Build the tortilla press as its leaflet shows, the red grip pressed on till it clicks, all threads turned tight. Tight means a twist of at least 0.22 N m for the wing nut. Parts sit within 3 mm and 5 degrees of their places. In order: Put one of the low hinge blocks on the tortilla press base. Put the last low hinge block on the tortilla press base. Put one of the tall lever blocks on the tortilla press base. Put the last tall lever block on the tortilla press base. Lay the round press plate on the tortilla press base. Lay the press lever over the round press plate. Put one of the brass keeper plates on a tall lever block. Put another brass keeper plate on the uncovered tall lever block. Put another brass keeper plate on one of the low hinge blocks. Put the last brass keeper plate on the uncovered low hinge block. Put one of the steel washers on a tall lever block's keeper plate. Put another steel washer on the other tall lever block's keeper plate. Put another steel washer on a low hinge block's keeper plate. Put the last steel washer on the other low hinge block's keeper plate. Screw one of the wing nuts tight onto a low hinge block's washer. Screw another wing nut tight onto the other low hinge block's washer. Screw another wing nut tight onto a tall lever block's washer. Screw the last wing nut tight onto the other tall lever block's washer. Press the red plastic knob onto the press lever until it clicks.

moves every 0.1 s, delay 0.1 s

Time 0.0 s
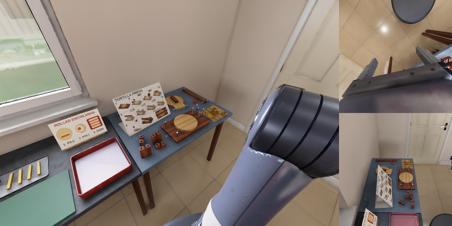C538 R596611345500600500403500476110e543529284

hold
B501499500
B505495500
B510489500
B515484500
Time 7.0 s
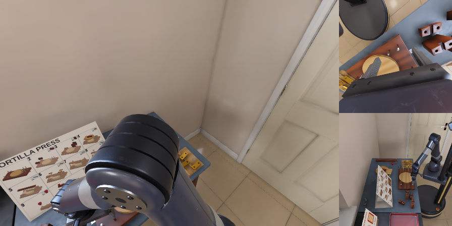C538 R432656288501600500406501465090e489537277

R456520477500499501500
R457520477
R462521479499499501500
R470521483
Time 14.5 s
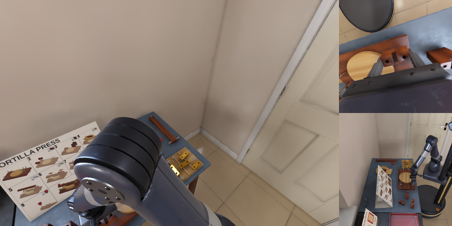C538 R436668293500600500420500439069e483540281

R501518500
R501514500
R501508500
hold
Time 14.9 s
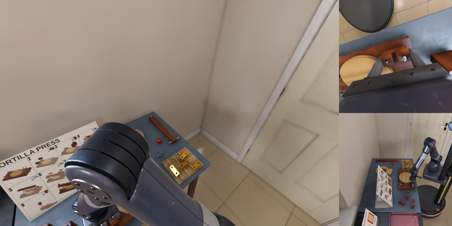C538 R437675293500600500420500439069e478544283

R501500500500500500513
hold
R501500500
hold
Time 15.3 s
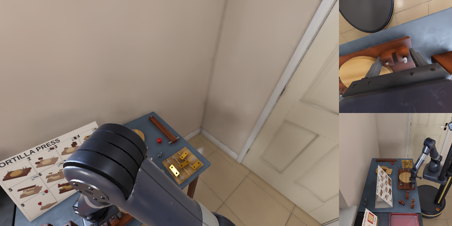C538 R437676293501600500420500439082e477545283

hold
hold
R499489500
R495478499500498500500
R484471498500492500500
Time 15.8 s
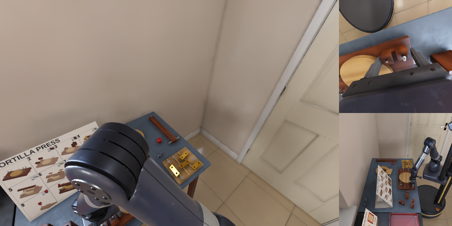C538 R436674293501600500420500439082e478544282

R471470496500486500503
R460476495500482500500
R455483494500480500500
R452490494500478501500
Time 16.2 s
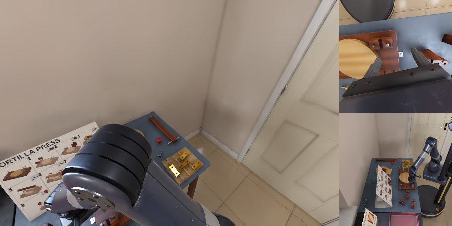C538 R422662292501600500436500423085e480542280

R451494494500478501503
R451498494500478500500
R452501493500478500500
R451504493500477501500
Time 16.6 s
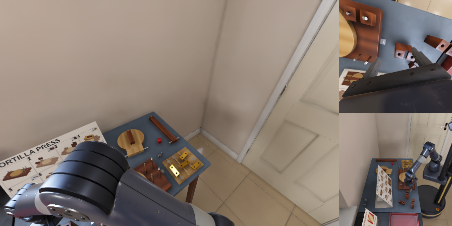C538 R400659289501600500465501406088e469551278

R451507494500478501500
R453512494500478501500
R456515494500480501500
R463519495500483501500
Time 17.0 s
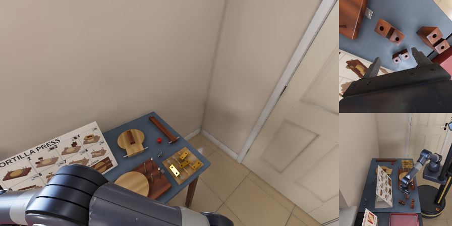C538 R379664286501600501499501400088e456566277

R473520497500488501500
R486516498500493501500
R495510499
R499504500
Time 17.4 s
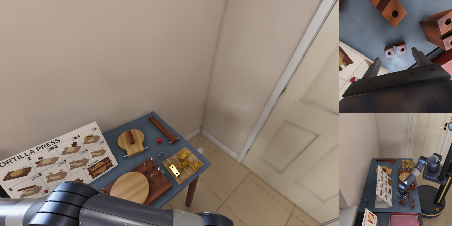C538 R369671285500600501515500401088e447582277

hold
hold
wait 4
R502508499499500500500
R502516499
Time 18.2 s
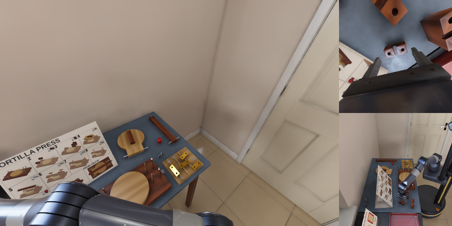C538 R368672285500600501515501401088e447583277

R502520500
R502519500
R501515500
R501509500
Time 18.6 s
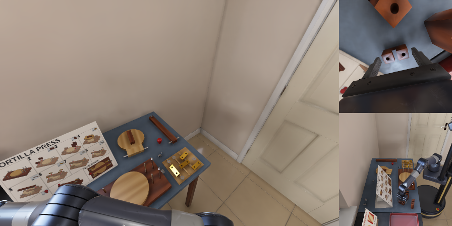C538 R369679285500600500515500401088e445586277

R501503500500499500500
hold
hold
R501499500500500500471
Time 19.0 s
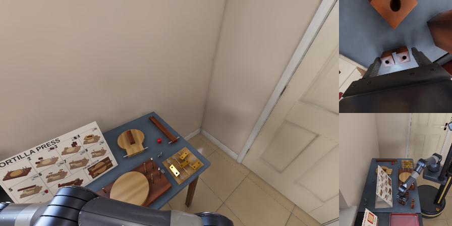C538 R369683285500600500515500401088e445588277

hold
hold
hold
hold
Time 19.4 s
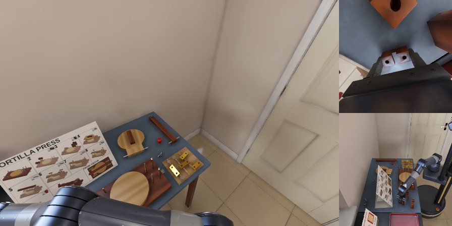C538 R369683285500600500516500401070e445588277

hold
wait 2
R504492506500504500500
R507484514500508500500
R512476525500513500500
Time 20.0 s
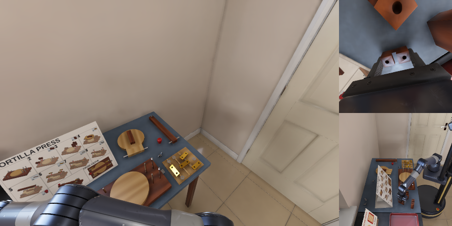C538 R370681287500600500511500401069e445587278

R519474534500518500500
R524473537500521500500
R527475536500522500500
R531476534500523499500
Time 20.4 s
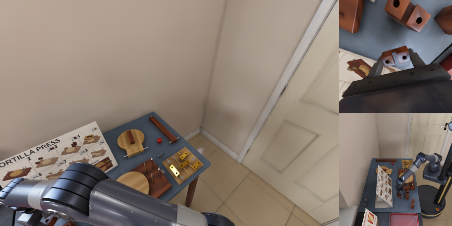C538 R378670301500600499483499401069e451576284

R534477531500524499500
R538478529501524500500
R542481525501524500500
R545484520500524499500
